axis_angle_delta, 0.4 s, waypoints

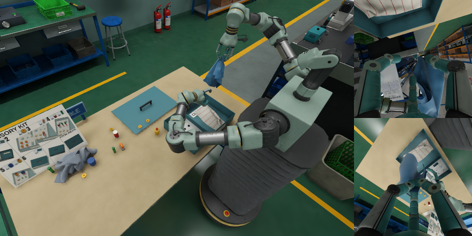R 474 -90 489, 0 0 -100, -28 96 0, 1, tips 0 -2 147, 7 5 148, -11 10 146. L 471 15 259, -1 -89 -46, 97 11 -22, 60, tips 0 38 146, 33 -19 147, -33 -19 146. Base. Camera 18 794 1062, 42 -48 -77, -70 -71 5

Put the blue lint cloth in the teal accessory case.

right position: 0.0 0.0 0.0; rotation: 0.00 -0.01 -1.00 29.8; gripper: 0.7; thumb: 0.0 1.6 -0.9; index: -2.1 -1.3 -1.4; middle: 1.5 -1.2 -0.9
left position: -1.7 -1.3 0.1; rotation: -1.00 0.04 0.00 5.0; thumb: 0.0 0.0 0.0; index: 0.0 0.0 0.0; middle: 0.0 0.0 0.0
